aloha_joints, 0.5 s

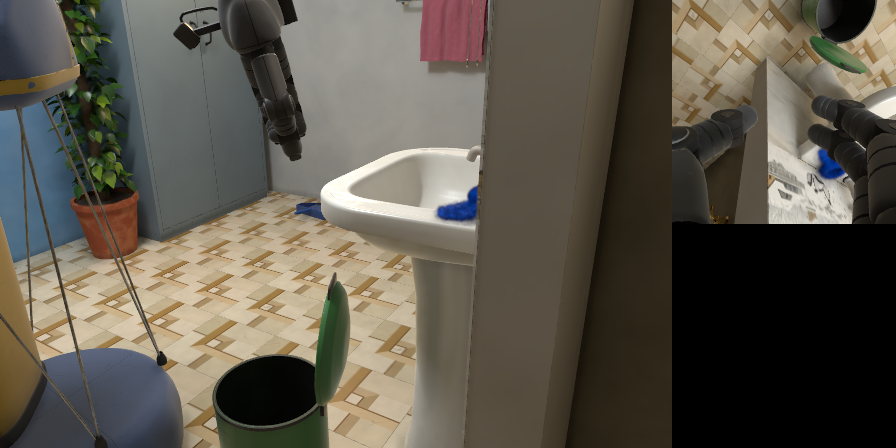R joints 14 98 -19 124 -66 0 35, 558 -583 958, 25 9 -96, 5 99 11, 50, tips 0 -37 177, 15 35 178, -15 35 178. Torso joints 692. Camera 485 -1233 1084, 18 92 -36, 98 -21 -3
[0.240, 1.713, -0.338, 2.156, -1.155, 0.004, 0.617, 0.33, 0.000, -0.037, 0.177, 0.015, 0.035, 0.178, -0.015, 0.035, 0.178, 0.692]

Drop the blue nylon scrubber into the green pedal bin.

[0.431, 1.629, -0.495, 2.182, -1.173, -0.047, 0.580, 0.33, 0.000, -0.037, 0.177, 0.015, 0.035, 0.178, -0.015, 0.035, 0.178, 0.691]
